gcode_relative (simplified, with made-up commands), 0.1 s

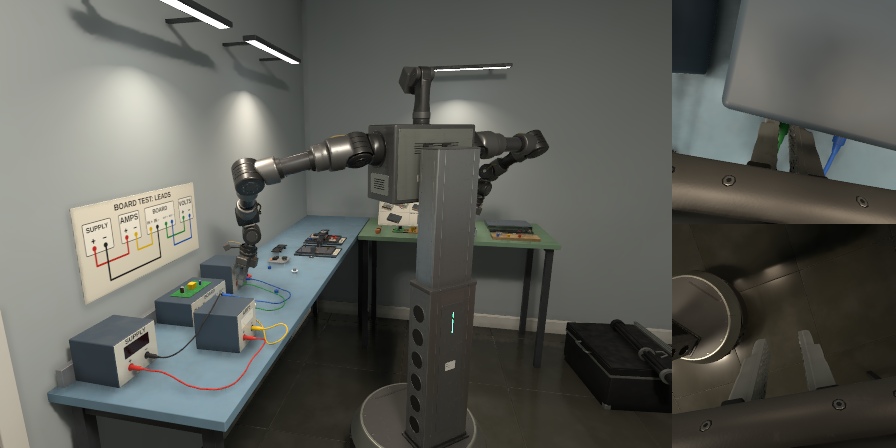R 312 -503 161, 23 24 -94, 71 -71 0, 30. L 372 614 44, 15 21 -97, 80 -60 -1, 11. Base. Camera -1167 941 630, 88 -43 -22, -44 -90 -1

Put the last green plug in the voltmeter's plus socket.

T2 G91 G1 X1.3 Y1.3 Z0.0 A0.0 B0.0 C0.0 S0.0
